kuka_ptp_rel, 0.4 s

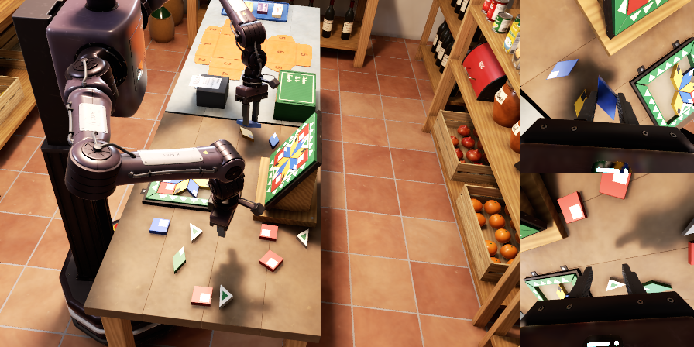R joints 98 79 -113 112 -67 7 -41, 398 -321 96, 1 24 -97, -29 -93 -23, 50. L joints 108 44 -125 110 -49 12 -67, 455 126 117, 1 -30 -96, -68 -71 21, 33. Torso joints 749. Base. Camera 421 -1185 1073, 5 74 -67, 100 0 7

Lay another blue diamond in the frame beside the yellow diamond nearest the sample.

R: PTP_REL {A1 0.41, A2 -3.36, A3 1.84, A4 7.03, A5 3.46, A6 2.24, A7 -19.79}
L: PTP_REL {A1 2.21, A2 13.68, A3 0.11, A4 11.85, A5 1.65, A6 -0.33, A7 -33.52}
L: GRIP(27.1)
